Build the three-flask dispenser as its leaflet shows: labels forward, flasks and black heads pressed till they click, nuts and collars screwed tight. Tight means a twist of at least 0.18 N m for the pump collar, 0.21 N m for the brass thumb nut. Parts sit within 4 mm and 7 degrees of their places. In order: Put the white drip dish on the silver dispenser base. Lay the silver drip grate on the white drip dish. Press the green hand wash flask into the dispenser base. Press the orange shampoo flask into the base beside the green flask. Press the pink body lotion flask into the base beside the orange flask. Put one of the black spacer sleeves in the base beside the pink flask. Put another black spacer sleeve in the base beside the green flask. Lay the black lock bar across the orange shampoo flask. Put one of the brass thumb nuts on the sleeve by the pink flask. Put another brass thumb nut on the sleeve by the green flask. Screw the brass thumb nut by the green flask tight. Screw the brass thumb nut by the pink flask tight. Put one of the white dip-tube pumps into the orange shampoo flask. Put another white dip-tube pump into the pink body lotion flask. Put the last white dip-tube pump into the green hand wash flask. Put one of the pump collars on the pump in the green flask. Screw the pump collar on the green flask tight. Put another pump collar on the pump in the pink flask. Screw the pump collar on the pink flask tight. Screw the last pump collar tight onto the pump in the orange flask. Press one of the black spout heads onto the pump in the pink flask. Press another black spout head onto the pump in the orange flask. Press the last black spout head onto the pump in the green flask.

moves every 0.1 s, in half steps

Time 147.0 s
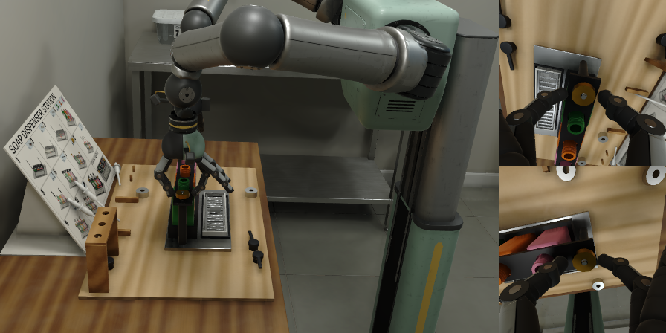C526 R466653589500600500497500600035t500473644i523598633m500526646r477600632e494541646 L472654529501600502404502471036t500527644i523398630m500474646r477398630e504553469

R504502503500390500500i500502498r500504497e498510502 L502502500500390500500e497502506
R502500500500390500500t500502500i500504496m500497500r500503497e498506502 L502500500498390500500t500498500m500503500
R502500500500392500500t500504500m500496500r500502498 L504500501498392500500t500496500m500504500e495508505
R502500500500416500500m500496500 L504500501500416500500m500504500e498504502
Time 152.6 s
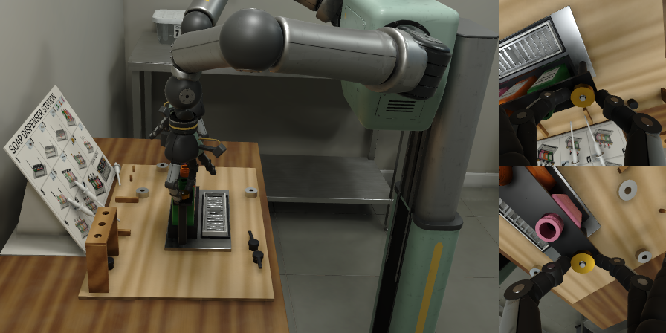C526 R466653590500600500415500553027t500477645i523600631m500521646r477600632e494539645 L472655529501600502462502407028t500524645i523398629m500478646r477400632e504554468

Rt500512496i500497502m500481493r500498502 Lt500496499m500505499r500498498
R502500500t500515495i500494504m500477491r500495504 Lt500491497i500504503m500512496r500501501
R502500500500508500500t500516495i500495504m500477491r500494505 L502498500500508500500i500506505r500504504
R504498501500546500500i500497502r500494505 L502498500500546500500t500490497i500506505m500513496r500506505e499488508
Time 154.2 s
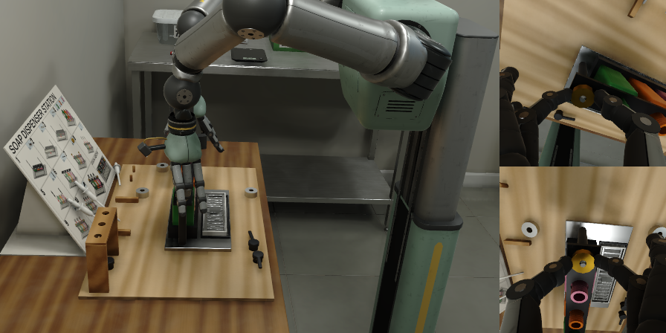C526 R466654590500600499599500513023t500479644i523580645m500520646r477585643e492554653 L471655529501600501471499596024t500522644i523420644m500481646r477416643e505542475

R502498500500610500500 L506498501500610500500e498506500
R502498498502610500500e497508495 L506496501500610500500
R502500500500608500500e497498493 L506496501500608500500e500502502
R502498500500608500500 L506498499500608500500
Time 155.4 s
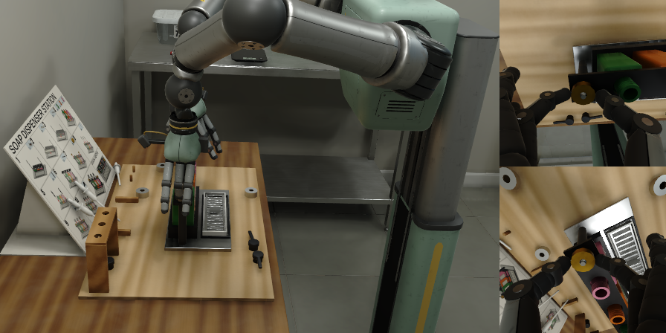C526 R466653590500600500597500476029t500476645i523581644m500523646r477585642e493551652 L472654529501600502499498600030t500525645i523420644m500478646r477413641e505545472

R502496500500392502500t500496500m500503500 L502498500498382500500i500496498m500497500
R504498499500390500500t500498500i500508495m500502500r500507495 L504498501500380500500i500492496r500495497e497524493
R504498501500392500500t500499500i500512492r500512491 L502498500500380500500i500486492m500498501r500492494
R502496500500390500500i500513491m500501500r500510493 L502498500500378500500i500485490r500490493
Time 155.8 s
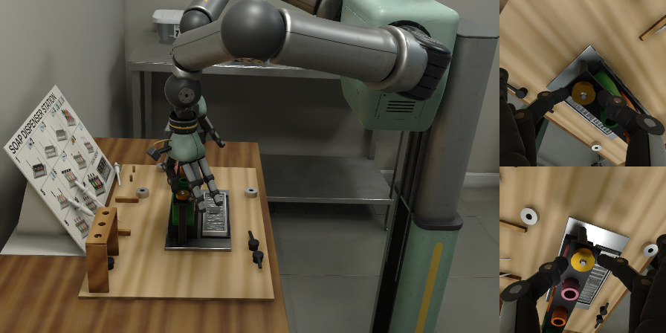C526 R466653590500600500584500554035t500473645i523591638m500525646r477590640e493546649 L472654529501600502421500561035t500527645i523408638m500475646r477408638e504550470

R502498500500392500500i500512491r500514489e502476484 L502500500500382500500i500489491r500493495
R502498500500390500500i500509493 L504502501500380500500i500493494e496518499
R502498500500392500500r500507494 L504502501498380500500t500498500i500495496m500502500r500494494e497498504
R502500500498392500500e500502500 L502500500498380500500t500495500m500505500
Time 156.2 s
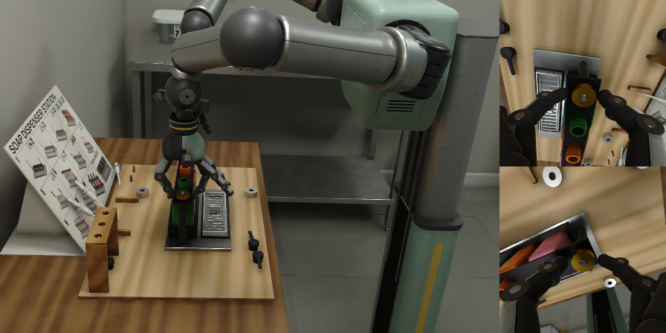C526 R466653589500600500518500598036t500473645i523601630m500526646r477598633e494540646 L472655529501600501403502477034t500527645i523398630m500475647r477401632e504553469

R504500501498392500500r500504496e497514506 L502500502500388500500m500505500
R502500502500390500500i500501499 L502500502500430500500t500495500m500505500
R502500500500392502500t500501500m500498500e498504500 L502498500500476500500t500497500m500504499r500499500
R504500499500392502500t500505500m500495500 Lt500493498i500504503m500511496r500501501
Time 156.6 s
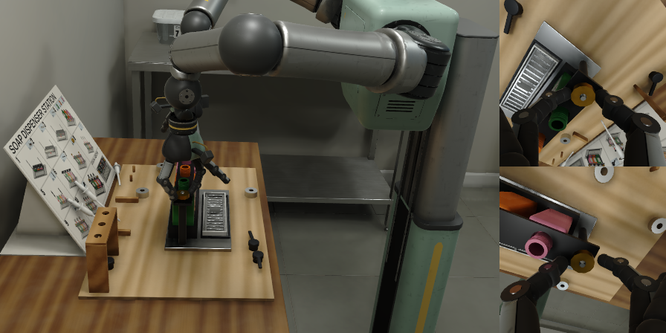C526 R466653590499600500440500580034t500473645i523602629m500525646r477598633e494541647 L472655529501600502422502438027t500523645i523398629m500479647r477397629e504556468

R504500501500400500500 Lt500488496i500506505m500518493r500505505
R502498500500438500500t500505500m500495500 Lt500489496i500506505m500516494r500506505
R502500500500478500500t500501500 Lt500494498i500506505m500509497r500506505
Rt500507498i500497503m500489497r500502498 L504498501i500506505m500508497r500506505
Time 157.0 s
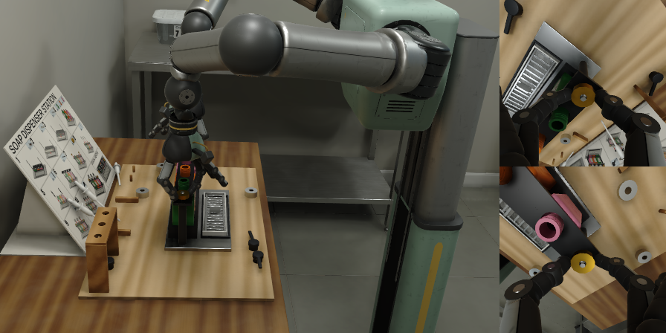C526 R466654590499600500415500552027t500477645i523602629m500521647r477598633e494540646 L472655529501600502421502438025t500523645i523405636m500480646r477404634e504556468

Rt500512496i500494505m500481493r500499501 Li500507505r500506505
R502498500500508500500t500515494i500494505m500478490r500496503 L504498501500508500500i500507504r500507505
R502498500500550500500i500494505r500495504 L502498498500550500500
R504498501500594500500t500516495i500494505m500477491r500495504 L502498498500594500500i500505503e499480510
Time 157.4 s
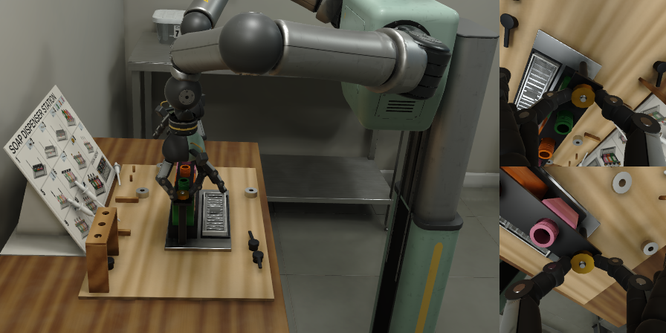C526 R466654590500600500431500572023t500478644i523596635m500519646r477594637e494541646 L472655529502600502408502461024t500522645i523413640m500481646r477411640e504555468

R504498501500616500500i500493505r500495504 L502496500500616500500t500492498i500507504m500510497r500503502
R502498500500618500500i500493505 L502496502500618502500t500490497m500513496r500503502
R502498500500620500500 L502498502502620502500t500489496m500515495e500476512
R502498500500618500500i500496503m500477490 L502498500502618500500t500488496i500502501m500517494
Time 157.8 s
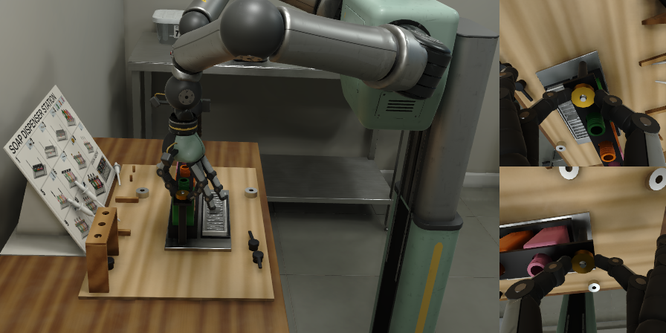C526 R466654590500600500512500599023t500479644i523589640m500520646r477588641e493547650 L472655529501600502411500546023t500522644i523419644m500481646r477414642e504550470

R502498500500622500500e495524503 L502498500500622500500t500486495i500502501m500520492
R502498500500620500500i500499500m500476490 L502496502500622500500t500485494m500521491
R502498500500618500500 L502496500500618500500
R502498498500620500500 L502498500500620502500e501472518
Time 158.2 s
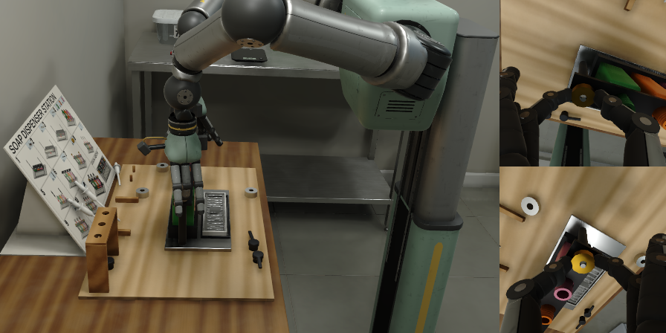C526 R466654590500600500585500552023t500479644i523584643m500520646r477588641e493552652 L472655529502600501481499598022t500521644i523420645m500482646r477414642e504545473

R502498498500620500500e496520499 L502496500500620502500
R502498498500618500500e499498496 L504496501500620500500
R502498498500620500500t500514495i500506496m500477491 L502496500500620500500
R502498498502620500500e497506493 L502496500500612500500t500489496m500517494
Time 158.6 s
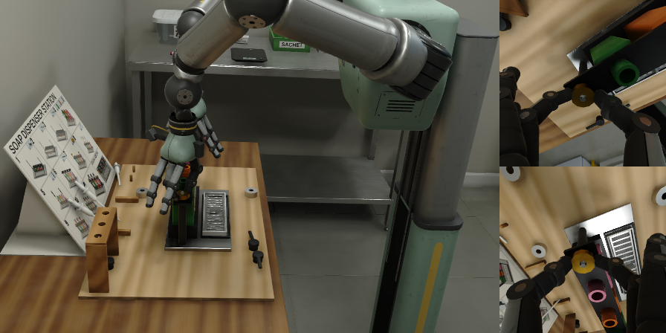C526 R466654590500600500594500467023t500479644i523583644m500520646r477588641e492554653 L472655529501600501564498577022t500521644i523420645m500481646r477414642e505538477

R502498498500620500500e498506498 L502494498500570500500t500496499m500506498
R502498498500612502500t500510497i500504497m500483494r500501499e499492492 L502494498502518500500t500501500m500499500
R502496498500568500500t500503499i500501500m500494498r500501500 L504496499502454500500e495532481
R502496498500518500500t500499500i500499500m500500501 L504498499500404500500t500501500
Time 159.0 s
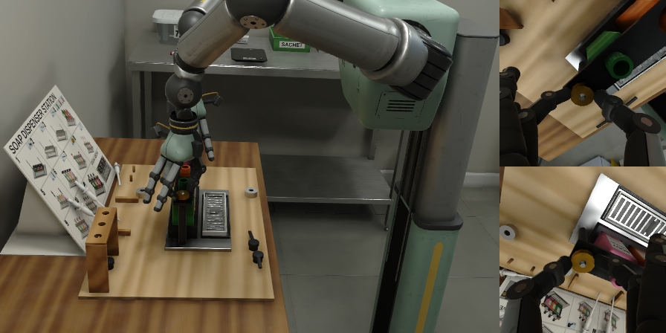C526 R466654590500600500556500417025t500478645i523584643m500520647r477587641e492553653 L472655529501600502561498579027t500523645i523420645m500478646r477414642e505538476

R500498498500458500500m500501500r500501499 L502498498500382498500m500500499
R500498500500414500500i500499501e500480486 L502498500500382500500t500503500m500499500
R504498503500396500500t500499499i500501500m500501499r500499501 L504498501500380500500t500504500m500497500
R504496501500392500500t500497500i500504498m500503500r500502499 L504498501500380500500i500497499r500498499
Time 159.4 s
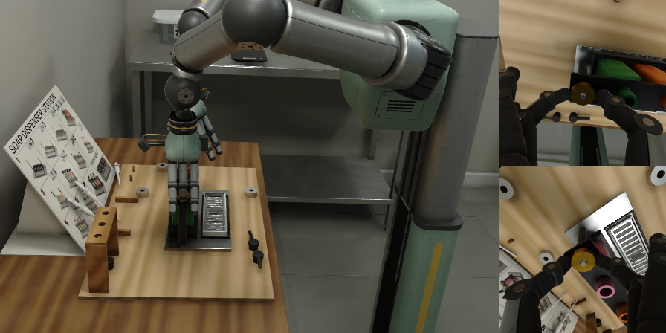C526 R466654590500600500594500465028t500477645i523584643m500523647r477588641e493550651 L472654529501600502476498597032t500526645i523420645m500477646r477414642e505546472

R504496501500392500500t500494500i500509494m500505499r500507495 L502498500500382500500t500502500i500487493m500497500r500491494
R502496500500392502500i500511492m500504500r500510492e502476486 L504498501498382500500i500487492m500498500r500489492e497520495
R502498500500392502500t500497500i500508495m500502500 L502500500498380500500i500490493m500498500r500491493e496512501
R502498500500392500500i500512491r500507495 L502500502500380500500t500501500i500490492r500496497
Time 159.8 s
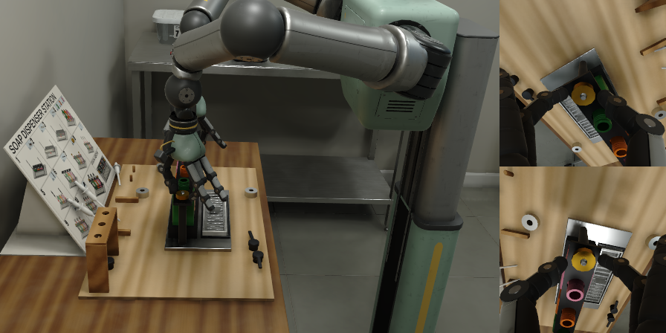C526 R466653590499600500590501544037t500472645i523592638m500526647r477593637e493545649 L472655529501600501409501542035t500527645i523410639m500474646r477405636e504550470

R504498503500392500500i500509493 L504500501500382500500i500488490r500496497
R502498500500390500500r500503497 L504500499500380500500t500498500m500501500r500492493e496524497
R502498498500392500500i500505496r500504497e499496492 L502502500500380500500t500495500m500504500e496516499
R502498500500392500500r500505496 L502502500500390500500e497500506
